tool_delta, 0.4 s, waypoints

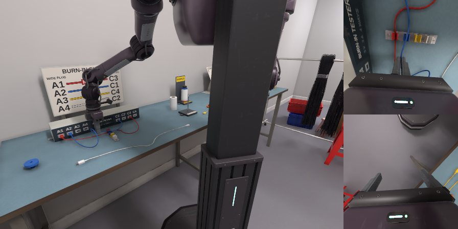R 512 335 1003, 0 100 0, -97 0 23, 110. L -394 408 800, 0 100 0, 65 0 -76, 3. Base. Camera 1230, 0 37 93, 100 1 0

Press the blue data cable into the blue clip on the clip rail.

R500500500 L500501518500500500497 B500500500
